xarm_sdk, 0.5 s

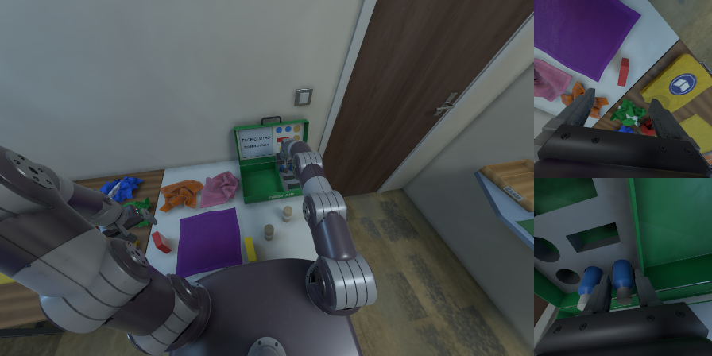R 691 -208 72, 30 -1 -95, 3 100 0, 42. L 326 393 244, 16 9 -98, -48 87 0, 94. Base. Head -9 52. Camera 18 -11 837, 61 -9 -78, -15 -99 0
right.set_servo_cartesian([690.6, -207.6, 72.1, -179.8, 17.5, 178.3])
right.set_gripper_position(377)
left.set_servo_cartesian([325.5, 393.5, 243.9, 179.8, 10.4, -151.1])
left.set_gripper_position(850)
base.move(0.0, 0.0, 0.0)
head.move(-8.7, 51.5)

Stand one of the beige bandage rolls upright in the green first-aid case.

right.set_servo_cartesian([686.3, -207.3, 119.8, -179.8, 17.5, 178.3])
base.move(0.1, -0.1, 0.0)
